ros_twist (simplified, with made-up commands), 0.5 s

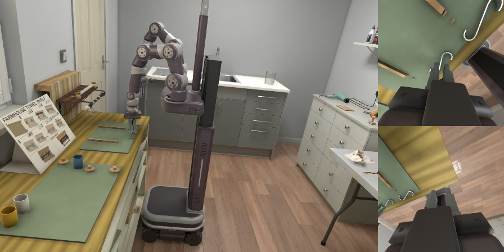R 328 -261 181, 0 0 -100, -26 -96 0, 24. L 321 89 61, 0 0 -100, -90 -44 0, 13. Base. Camera 35 1681 739, -4 -93 -37, -99 1 10

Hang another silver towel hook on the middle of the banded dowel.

right_twist: {linear: {x: 0.001, y: 0.000, z: 0.000}, angular: {x: 0.00, y: 0.00, z: 0.00}}
right_gripper: {position: 0.024}
left_twist: {linear: {x: 0.000, y: 0.001, z: -0.069}, angular: {x: 0.00, y: 0.00, z: -0.02}}
left_gripper: {position: 0.013}
cmd_vel: {linear: {x: 0.000, y: 0.000}, angular: {z: 0.000}}
